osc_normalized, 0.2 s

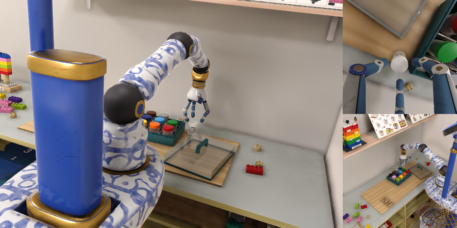R 678 -31 94, -1 0 -100, 8 100 0, 59, tips 0 -37 147, 32 18 146, -33 19 147. Base. Camera -629 -380 625, 88 31 -36, 37 -93 10

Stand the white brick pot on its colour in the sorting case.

[0.003, -0.001, -0.084, 0.000, 0.000, 0.000, 0.17, 0.000, 0.000, 0.000, 0.000, 0.000, 0.000, 0.000, 0.000, 0.000, 0.000, 0.000, 0.000]
